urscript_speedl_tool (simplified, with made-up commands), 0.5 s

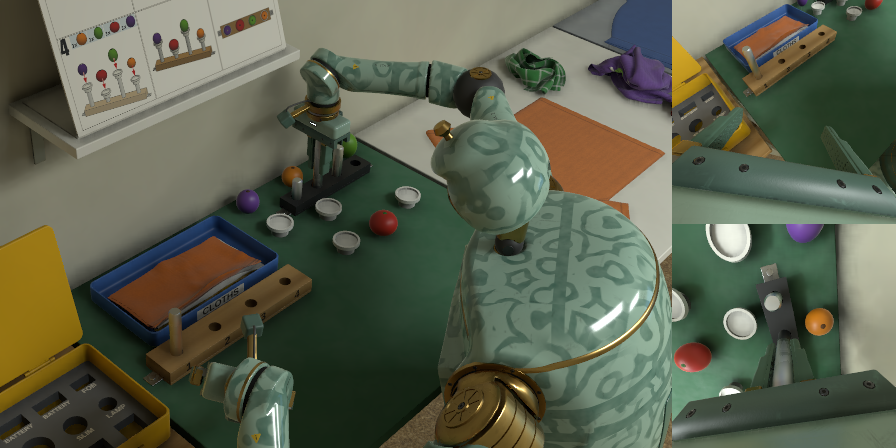R 45 1098 1637, 1 100 0, -75 0 67, 19. L -66 1038 977, -18 68 71, 97 26 -1, 110. Base. Camera 1172, 4 60 80, 100 -7 0

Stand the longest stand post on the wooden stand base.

right: speedl(in_tool([0.000, 0.000, -0.044, 0.00, 0.00, 0.00]), a=5)
right: rq_move(255)
left: speedl(in_tool([0.000, 0.000, 0.000, 0.00, 0.00, 0.00]), a=5)
left: rq_move(0)
set_base([0.000, 0.000, 0.000])
